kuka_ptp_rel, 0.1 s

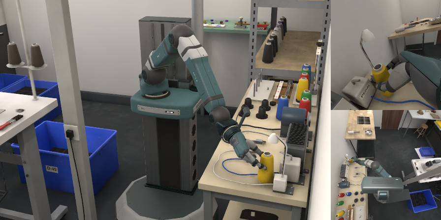R joints -50 43 95 -23 69, 507 583 854, -2 84 -55, 100 3 0, 26, tips 15 17 124, 14 72 125, 6 45 62. Torso joints 490. Base. Camera 1762 750 1612, -84 -35 -41, -37 93 -4

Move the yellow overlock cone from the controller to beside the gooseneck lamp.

GRIP(29.5)
SET_thumb({thumb_x 0.1, thumb_y -2.3, thumb_z 0.0})
SET_index({index_x 0.1, index_y 2.3, index_z 0.1})
